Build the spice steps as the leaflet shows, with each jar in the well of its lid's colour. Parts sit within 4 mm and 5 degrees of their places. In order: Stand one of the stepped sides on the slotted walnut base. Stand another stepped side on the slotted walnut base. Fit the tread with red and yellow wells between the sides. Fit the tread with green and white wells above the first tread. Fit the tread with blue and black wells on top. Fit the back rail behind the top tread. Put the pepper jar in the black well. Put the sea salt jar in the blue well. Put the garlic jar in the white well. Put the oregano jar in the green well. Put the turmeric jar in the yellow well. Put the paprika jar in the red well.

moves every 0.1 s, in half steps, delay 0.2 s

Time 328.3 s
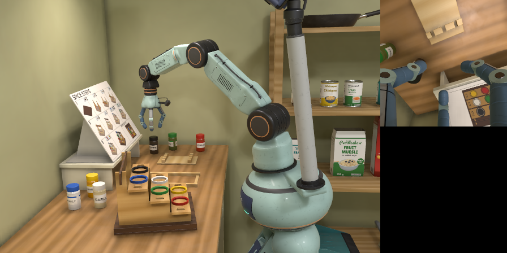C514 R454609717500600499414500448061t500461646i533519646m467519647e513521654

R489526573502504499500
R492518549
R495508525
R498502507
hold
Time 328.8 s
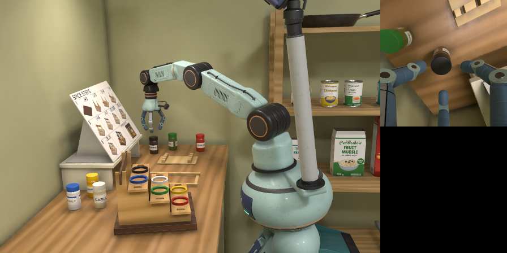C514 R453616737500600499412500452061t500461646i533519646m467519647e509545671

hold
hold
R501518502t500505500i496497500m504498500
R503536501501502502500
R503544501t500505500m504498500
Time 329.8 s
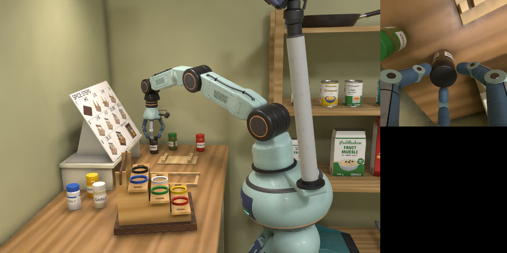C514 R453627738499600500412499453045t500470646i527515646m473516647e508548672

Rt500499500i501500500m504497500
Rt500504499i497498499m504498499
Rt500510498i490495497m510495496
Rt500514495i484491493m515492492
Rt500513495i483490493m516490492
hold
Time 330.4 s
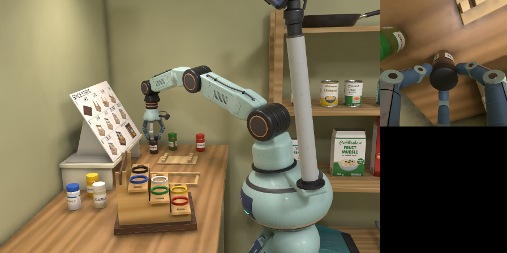C514 R453628738499600500412499453040t500472647i525515646m477514647e508548672

R502496499m514491493
R503482495
R502466485
R503452461
R505440436500502500500
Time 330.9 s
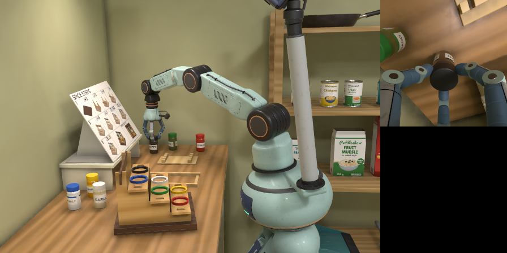C514 R453626737499600500412499453038t500473646i524514646m478513646e508547671

R509432415
R511430402500502500500
R513432395499504498500
R515434393
R514438391497504499500
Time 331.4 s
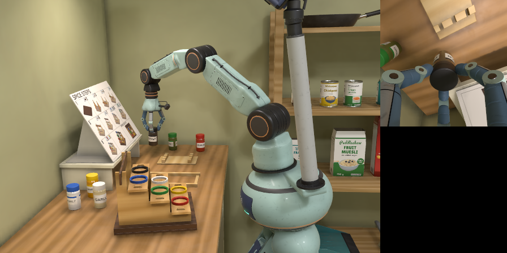C514 R454611719499600501411499454038t500473646i524514646m478513646e512524657

R514442391
R515446388500502500500
R517452386500502500500
R517460381497502499500
R517466381497504499500
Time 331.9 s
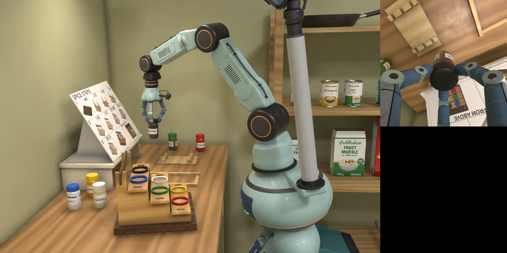C514 R458594689499600501410499457038t500473646i524514646m478513646e523504635

R515470380
R515476380497502499500
R514482376497502499500
R510486377497504499500
R505490377
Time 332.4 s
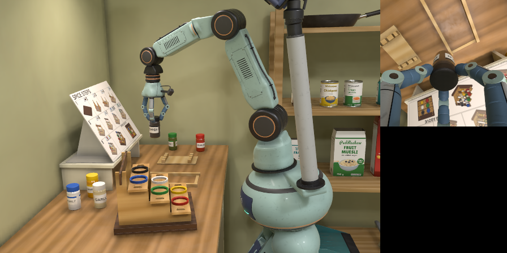C514 R463585656499600501409499459038t500473646i524514646m478513646e537494617

R501492376498502501500
R497496377498502501500
R493498377497504499500
R488498374
R482500376498502501500
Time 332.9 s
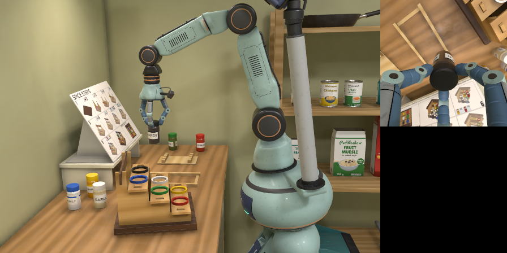C514 R464583622498600501408499462038t500473646i524514646m478513646e546490609

R478502375498504501500
R476504378498504501500
R476508390498504501500
R476510405
R483514434497502499500
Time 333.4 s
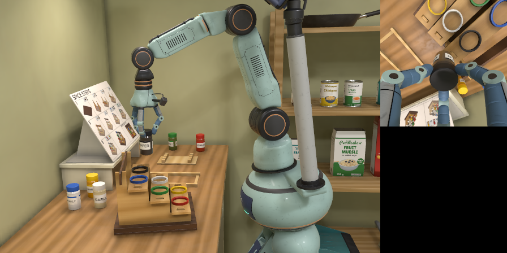C514 R459583588499600501406499465038t500473646i524514646m478513646e541492604

R489518464
R493512485498502501500t500513495i484491493m514492494
hold
R500500500
hold
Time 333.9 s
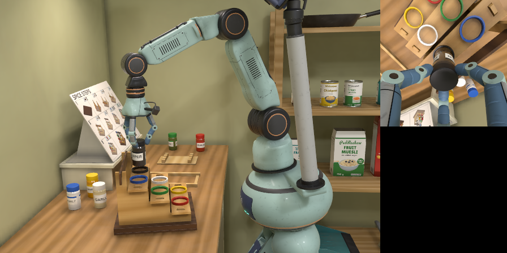C514 R456587573499600501406499467038t500473646i524514646m478513646e534495600

R500502500
R499508503
R499516503
R499518503499500498500
R501516502
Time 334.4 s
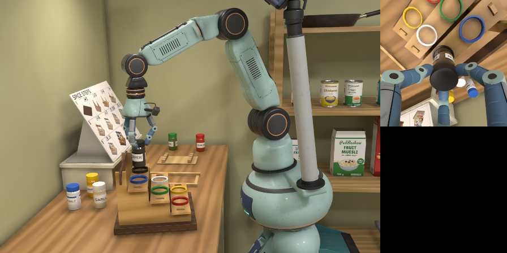C514 R456588573499600500406499467038t500473646i524515646m478513646e534495600

R500512500
R500510500t500510496i487493495m511494496
R500508500t500503499i496498499m504498499
Rt500499500i501500500m499500500
Rt500497500i503501500m497501500
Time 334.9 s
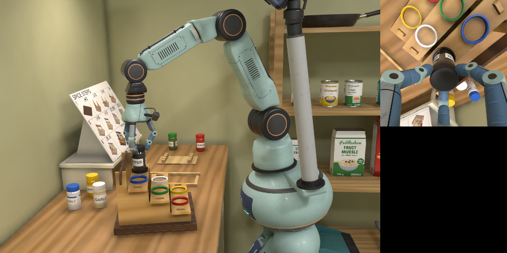C514 R455592573500600500406500467038t500473646i524515646m477513646e532496599

Rt500496500i503502500m497502500
hold
Rt500498500i501500500m498502500
Rt500499500m498501500
Rt500499500m498501500
hold
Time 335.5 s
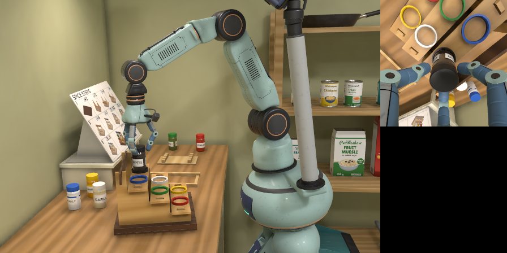C514 R456593573500600500406500467048t500468646i528516646m473516646e532496599

hold
R500480500t500494500i505503500m495503500
R496460501
R483456505500494500500m496502500
R465462509500488500500
R453470511500482500500
R451478511500478500500
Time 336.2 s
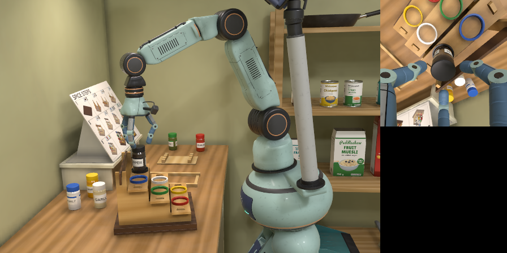C514 R454586574499600500406500466060t500462646i532519646m468519647e533495600

R450502509500478500500
R445524507500480500500
R427542508501482502500
R413552511501486502500
R405560511500488500500
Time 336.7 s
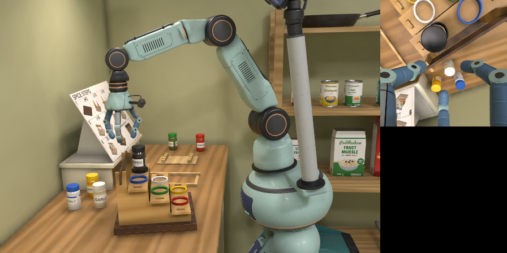C514 R440584576500600500414500448061t500461646i533519646m467519647e522501598

R405564511500490500500
R407568510501490502500
R411570509501492502500
R419570509499494503500
R431564507499496503500
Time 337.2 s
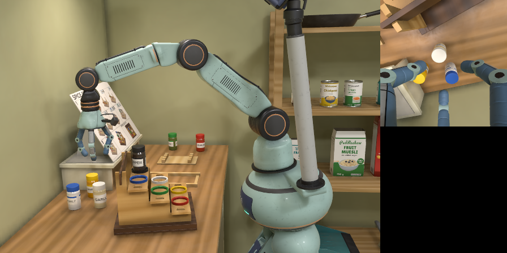C514 R415600580501600500421501439061t500461646i533519646m467519647e499521596

R449548505
R466534504501498502500
R482518502
hold
hold
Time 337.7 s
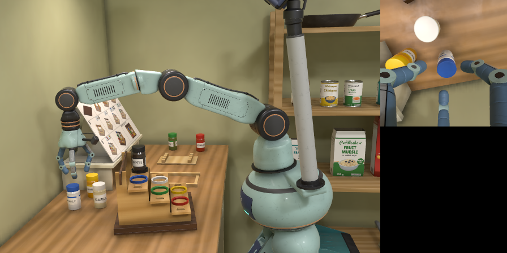C514 R399615582501600500424500436061t500461646i533519646m467519647e484545595

hold
R493518498t500505500i496498500m504497500
R484536497
R486546496t500505500i496498500m504498500
R493544498t500504500i496498500m504498500
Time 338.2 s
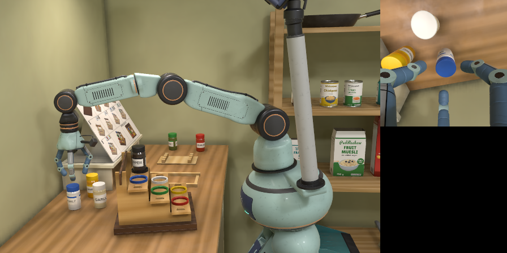C514 R398616582500600500424500435060t500462646i533519646m467519647e483547595

R498536501t500504500i496498500m504498500
R500526500t500504500i497498500m504498500
R500514500t500504500i497498500m504498500
Rt500504500i497498500m504498500
Rt500499500i499499500m504498500
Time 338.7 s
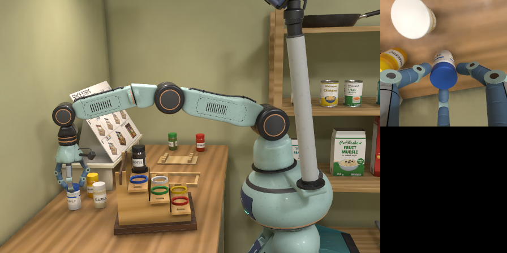C514 R396627581500600500424500435045t500470646i527516646m473515646e481554594

Rt500503499i496498499m504497499
Rt500508497i490494496m510494496
Rt500514495i484491493m515491493
Ri484491493m515491492
Rm515491493
R500496500
R501482497
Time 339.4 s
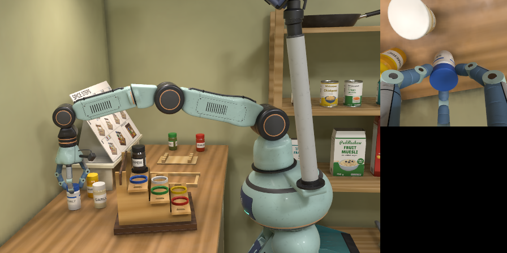C514 R396628581500600500424500435038t500473646i524514646m477513646e481554594

R506462494500502500500
R518440484500504500500
R530422476500506500500
R540408467500508500500
R547400462500508500500
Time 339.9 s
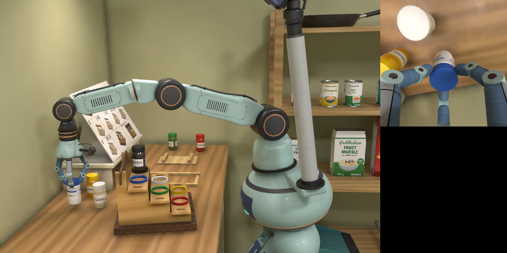C514 R397621579500600500423500437038t500473646i524514646m477513646e483549594

R554400460500508500500
R559402461499508498500
R565406461499510498500
R572414461499510498500
R582424460502510499500
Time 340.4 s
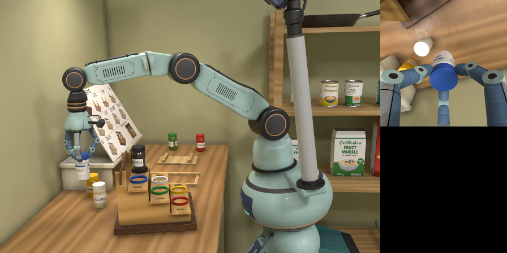C514 R409597570499600500418499442038t500473646i524514646m478513646e496527591

R592436460502510499500
R601452462499512498500i485490493
R606470465499514498500
R604492470499516498500
R592512473499516498500
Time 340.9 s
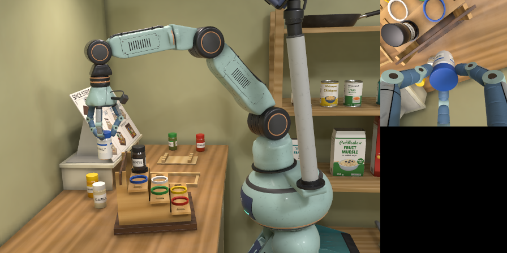C514 R431576559499600501413499450038t500473646i524514646m478513646e516507590

R569538478499516498500
R545558484499514498500
R522558491499510498500
R508546498
R500526500
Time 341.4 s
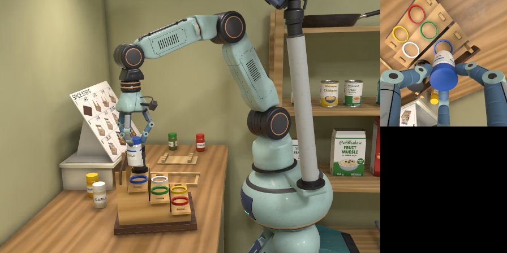C514 R456581551499600501406500465038t500473646i524514646m478513646e530498592

R498506501500500500500
hold
hold
R500506500499500498500
R499514498499500496500
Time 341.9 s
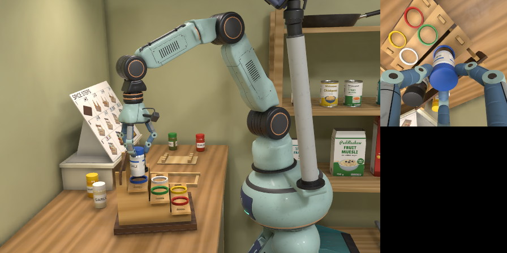C514 R457588551500600501406500467038t500473646i524514646m478513646e529498592

R497516499
R498514501
R500514500
R502512499t500510497i489493496m510493496
Rt500503499i496497499m504498499
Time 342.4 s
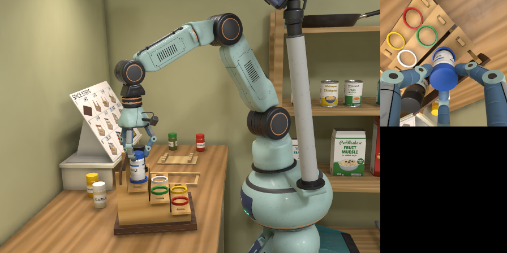C514 R457591551502600500406501467038t500473646i524514646m478513646e528499591

Rt500499500i501501500m499501500
R500502500t500497500i503502500m497502500
Rt500496500i503502500m497502500
hold
Rm497501500
Rt500499500m497501500
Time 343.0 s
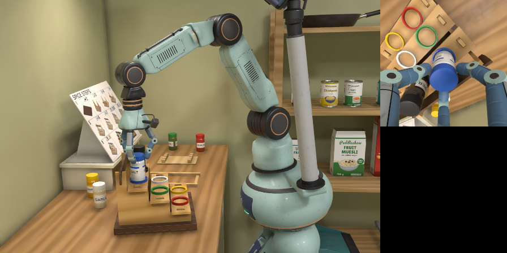C514 R457593550501600500406501467045t500469646i527516646m475515646e527499591

hold
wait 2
R500480500t500494500i505503500m495503500
R497462503500502500500
R485458511500510500500t500496500
R468464518500518500500
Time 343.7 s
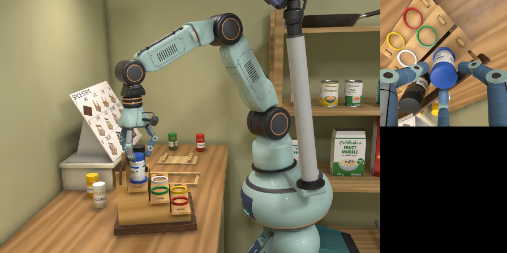C514 R457591550502600500406501467052t500466647i529517646m470517646e528499591

R445474532500528500500
R426484544500534500500
R418508551501534502500
R414532554503534501500
R419550555503536501500
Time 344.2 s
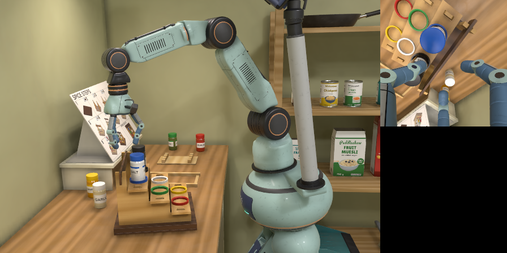C514 R446582557501600499401501486061t500462647i533519646m467519646e523502592

R428564552501534502500
R443576552501532502500
R455584550501528502500
R464584545501522502500
R475576539501516502500
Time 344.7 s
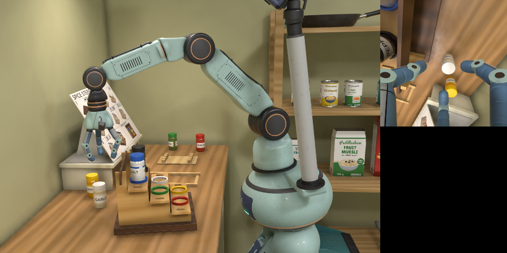C514 R424599574501600500402501522061t500462647i533519646m467519646e507513594

R482558531501512502500
R490538520499508503500
R497520509
hold
R500500500
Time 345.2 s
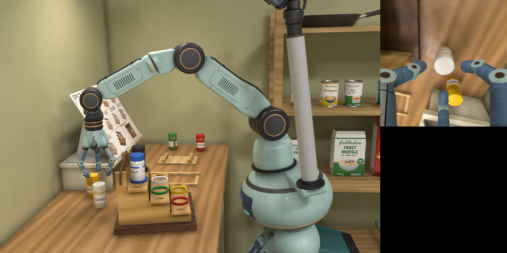C514 R419615582500600500406500534061t500462647i533519646m467519646e499521597

hold
R500502500t500505500i496498500m504498500
R498518501502500499500
R497536503t500505500i496498500m504498500
R497544503t500505500i496498500m504498500
R498544501t500505500i496498500m504498500
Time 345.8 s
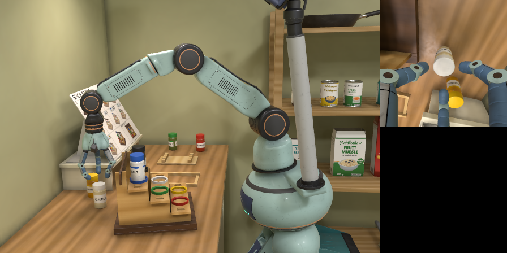C514 R418618583500600500406500534053t500466646i530518646m470518646e498522597

R500536500t500505500i496498500m504498500
R500526500t500505500i496498500m504498500
R500512500t500499500i497498500m504498500
R500504500t500501500i500499500m500499500
Rt500506498i494496498m506496498
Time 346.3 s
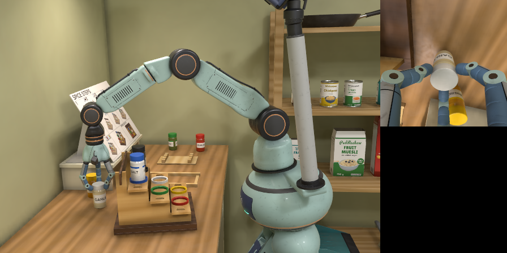C514 R418628583500600500406500534042t500472647i525515646m475515647e495526596

Rt500511496i488493495m512493495
Rt500514495i483491493m517491493
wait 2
R500482500
R500462500
R501438504500498500500
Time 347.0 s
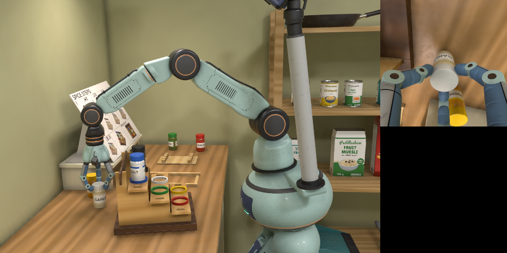C514 R418628583500600500406500534038t500474646i524514646m476514646e495526596

R502416508500496500500
R506398511500494500500
R509390516500492500500
R517386520500490500500
R525388519499490498500
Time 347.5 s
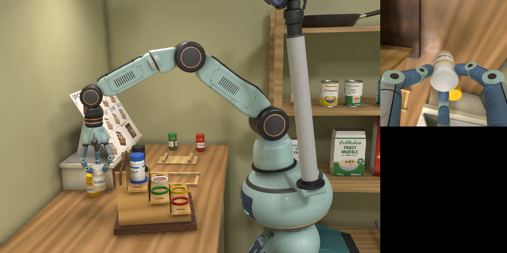C514 R419609585500600500405500531038t500474646i524514646m476514646e500519598

R538394520499488498500
R553404521500488500500
R575422518500488500500
R594444512499488498500
R606472504501488497500
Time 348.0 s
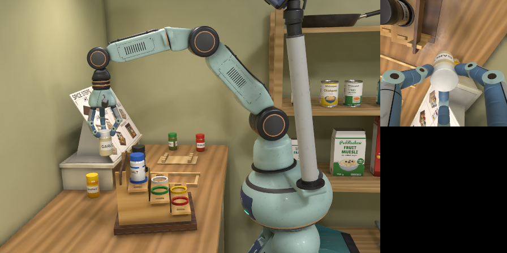C514 R427580590499600500402500521038t500474646i524514646m476514646e514506601

R610494497502488499500
R611516486500486500500
R604536476499486498500
R587556462499486498500
R566568450499484498500i483492493
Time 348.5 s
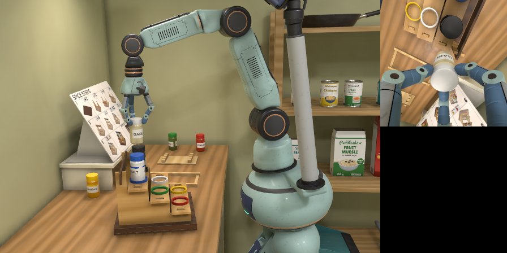C514 R456574590499600500400499509038t500474646i524514646m476514646e540492605

R539572444499484498500
R518572444499486498500
R506560460499492498500
R502542479497496499500
R500522492
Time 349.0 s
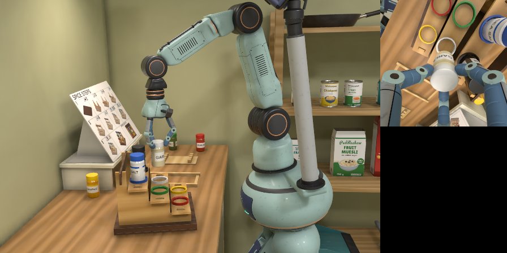C514 R471592577500600500400500495038t500474646i524514646m476514646e545491603

hold
hold
hold
R503504501
R503510501
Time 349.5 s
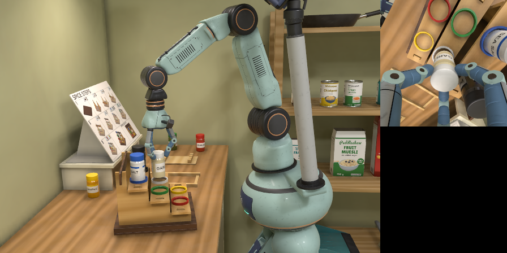C514 R471598574500600499400500493038t500474646i524514646m476514646e542492602

R503514501
R501514502
R500514500
R500512500503500501500t500509497i487494495m513494495
R500506500t500503499i496498499m504498499
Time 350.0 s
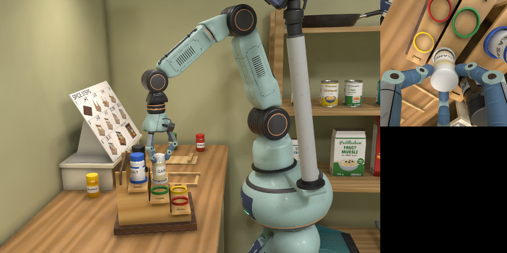C514 R472600574500600499400500493038t500474646i524514646m476514646e541492602

R500500500500500500500t500499500i501500500m499500500
R500500500t500497500i503502500m497501500
Rt500495500i504502500m496502500
Ri503502500
Rt500497500i501501500
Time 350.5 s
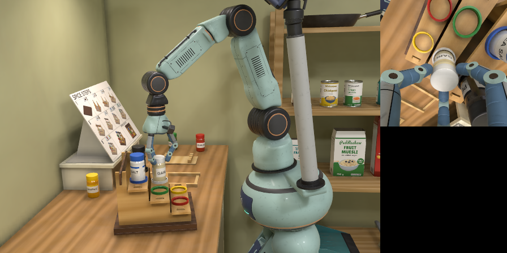C514 R472602574500600500400500493044t500471646i526516646m474515646e540492601

Rt500498500i501500500
Rt500498500
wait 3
R500480500t500495500i504503500m495502500
R501460504
R507458523
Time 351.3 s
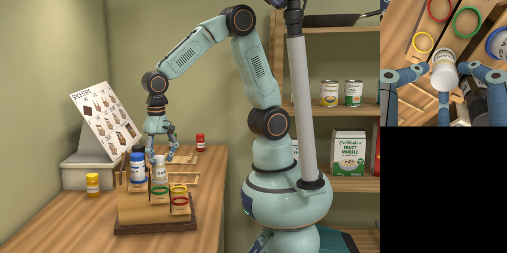C514 R472602574500600500400500493051t500466646i529517646m471517647e540492601

R513460548m499501500
R520460576i501500500
R522462598
R522470610
R517478614
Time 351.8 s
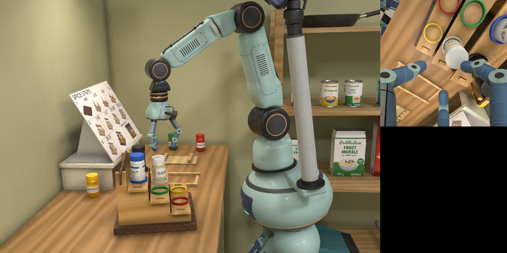C514 R474591584500600499400500493061t500461646i533519646m467519647e550489606

R512486618
R508496619
R507506622
R503512623
R498518622
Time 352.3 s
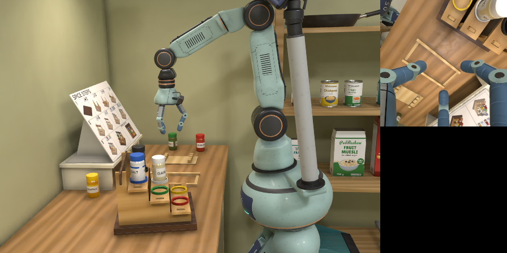C514 R479585612500600499400500493061t500461646i533519646m467519647e559488607

R496522621
R496526621
R493528619
R493532619
R493534619503500501500
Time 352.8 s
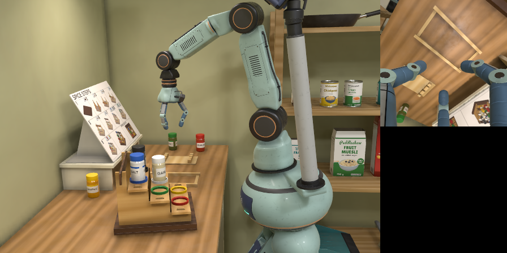C514 R479590649500600499400500493061t500461646i533519646m467519647e549490612

R491534618
R491534618
R493536618
R493536619
R493532618
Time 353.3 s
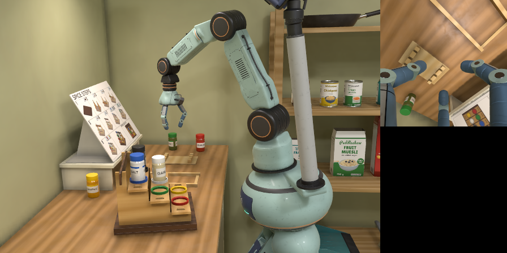C514 R478598678500600499400500493061t500461646i533519646m467519647e534496628

R492532620
R493532619
R494530621
R494528621
R493528619
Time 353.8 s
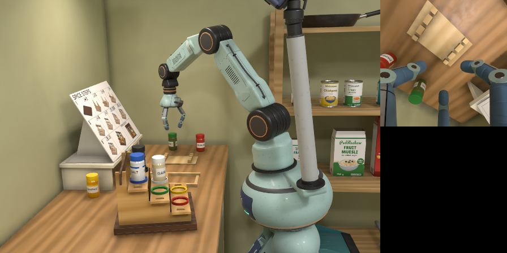C514 R477606710500600499400500493061t500461646i533519646m467519647e524509650

R493528611503498501500
R492526601
R495520579
R496516554
R498508526
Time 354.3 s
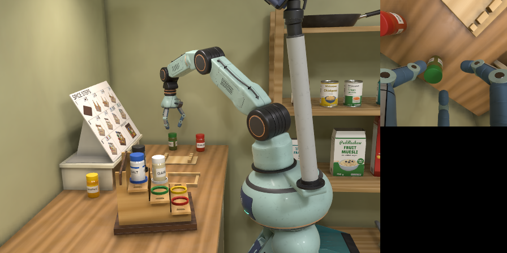C514 R475614744500600499400500492061t500461646i533519646m467519647e520532672

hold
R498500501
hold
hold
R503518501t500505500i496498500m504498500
